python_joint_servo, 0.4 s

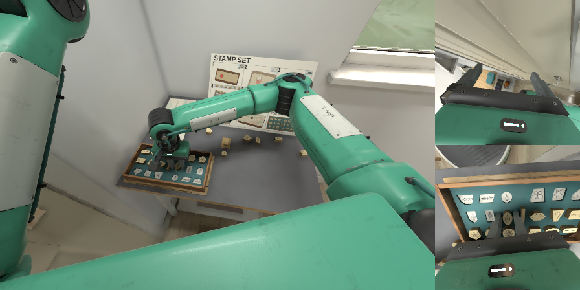R joints 84 11 -95 106 -97 85 110, 448 66 36, -1 1 -100, 25 97 1, 27. L joints 118 -16 3 79 -140 -113 -73, 238 296 767, -39 76 -52, 68 -15 -72, 110. Torso joints 537. Base. Head -12 52. Camera 128 -16 540, 60 -13 -79, -21 -98 0
right.servo_j([1.472, 0.187, -1.659, 1.851, -1.686, 1.487, 1.925])
right.gripper.move(0.027)
left.servo_j([2.067, -0.276, 0.060, 1.374, -2.451, -1.973, -1.282])
left.gripper.move(0.110)
torso.move(0.537)
base.move(0.000, 0.000, 0.000)
head.move(-0.215, 0.908)

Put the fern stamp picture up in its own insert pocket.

right.servo_j([1.507, 0.222, -1.624, 1.885, -1.641, 1.515, 1.872])
